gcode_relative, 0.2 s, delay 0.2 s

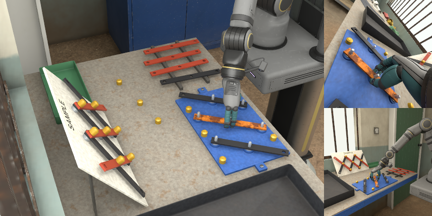R 383 320 24, 0 0 -100, 59 81 0, 15, tips 13 26 104, 21 53 106, 5 55 105. Base. Camera 907 1035 830, -31 -68 -66, -92 40 2

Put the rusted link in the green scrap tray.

G91 G1 X-0.5 Y-0.3 Z8.4 A0.0 B0.0 C0.0 S0.2
